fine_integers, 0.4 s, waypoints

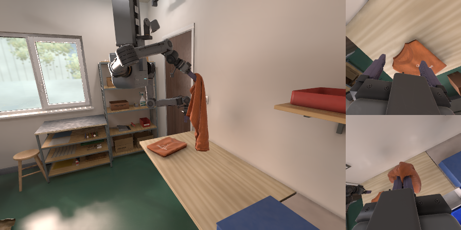R 562 -120 1514, 67 34 -66, 44 -90 -2, 8. L 399 328 1068, 0 0 -100, 0 -100 0, 94. Base. Camera 785 -1273 1587, -31 91 -27, 95 31 -2
56231,-11978,151366,-26262,-5950,-11766,755,39919,32811,106821,31409,-3,5,9400,0,0,0

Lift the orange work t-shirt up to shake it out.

57263,-12987,161204,-24228,-6494,-13812,615,39936,32827,106827,31417,-12,7,9400,4,6,1
